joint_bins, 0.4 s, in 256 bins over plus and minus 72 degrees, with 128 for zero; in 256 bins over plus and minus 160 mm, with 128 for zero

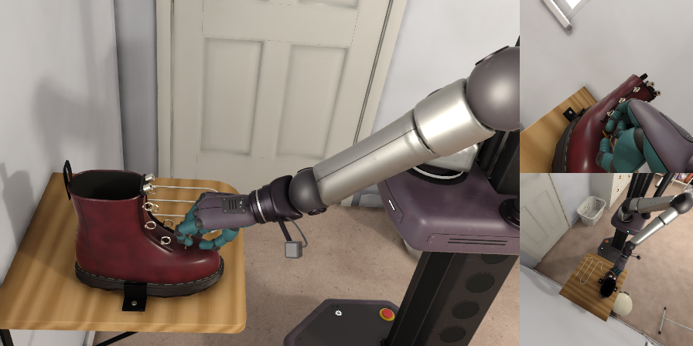R joints -72 56 -48 126 19 -36 24, 524 151 94, 45 -15 -88, 89 16 43, 5, tips 17 33 106, 18 62 108, 6 44 74, -10 40 66, -22 39 60. Torso joints 652. Base. Camera 507 815 748, -10 -80 -59, -99 5 11

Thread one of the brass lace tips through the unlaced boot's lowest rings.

130 127 132 127 139 128 137 11 128 128 128 128 128 128 128 128 128 128 128 128 128 128 128 128 128 128 128
